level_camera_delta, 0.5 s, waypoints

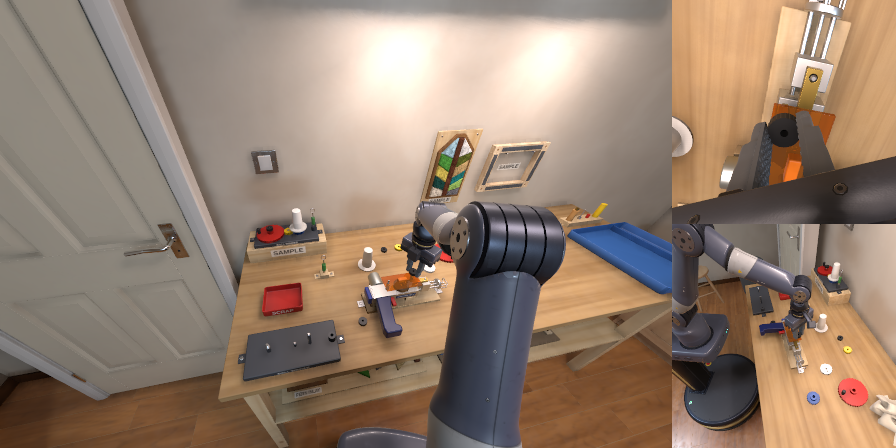R 259 566 508, -1 100 0, 64 0 -77, 24. Base. Camera 1501, 0 59 80, 100 0 0

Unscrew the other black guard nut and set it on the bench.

R499499500500445500476 B500500500
